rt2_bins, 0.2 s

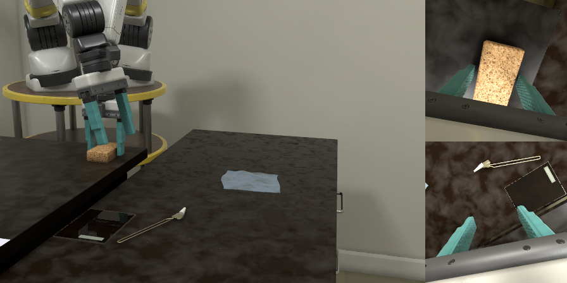R 753 -167 172, 21 18 -96, 44 -89 -7, 78. L 495 -106 66, 0 0 -100, 70 71 0, 78. Camera 1786 -539 433, -83 50 -25, 51 86 2

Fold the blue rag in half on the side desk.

0 128 128 128 128 128 128 74 128 129 141 128 128 128 75
